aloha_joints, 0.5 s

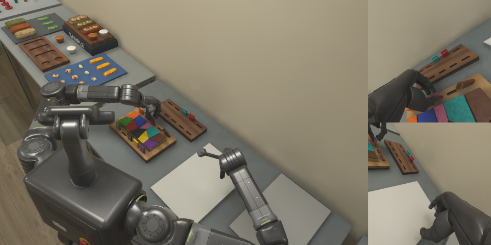R joints 120 84 -104 133 76 -68 43, 392 -298 112, 0 1 -100, 98 18 0, 34, tips 15 13 124, 15 81 126, 6 43 74, -10 40 66, -22 39 60. L joints 88 40 -79 111 56 -76 60, 521 101 74, 2 -4 -100, -98 20 -3, 8, tips 14 -34 125, 24 -56 126, 6 -58 125, -10 -43 56, -22 -42 51. Torso joints 253. Base. Camera -225 -393 986, 63 28 -73, 47 -88 6
[1.532, 0.702, -1.379, 1.930, 0.969, -1.323, 1.055, 0.08, 0.014, -0.034, 0.125, 0.024, -0.056, 0.126, 0.006, -0.058, 0.125, -0.010, -0.043, 0.056, -0.022, -0.042, 0.051, 2.100, 1.467, -1.819, 2.326, 1.327, -1.189, 0.745, 0.35, 0.015, 0.013, 0.124, 0.015, 0.081, 0.126, 0.006, 0.043, 0.074, -0.010, 0.040, 0.066, -0.022, 0.039, 0.060, 0.253, 0.000, 0.000, 0.000]

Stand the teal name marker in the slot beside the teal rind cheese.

[1.597, 0.466, -1.384, 1.557, 1.041, -1.271, 0.861, 0.27, 0.015, -0.026, 0.125, 0.024, -0.068, 0.126, 0.006, -0.067, 0.125, -0.010, -0.041, 0.063, -0.022, -0.040, 0.058, 2.101, 1.467, -1.818, 2.326, 1.328, -1.190, 0.745, 0.36, 0.015, 0.013, 0.124, 0.015, 0.081, 0.126, 0.006, 0.043, 0.074, -0.010, 0.040, 0.066, -0.021, 0.039, 0.060, 0.253, 0.000, 0.000, 0.000]
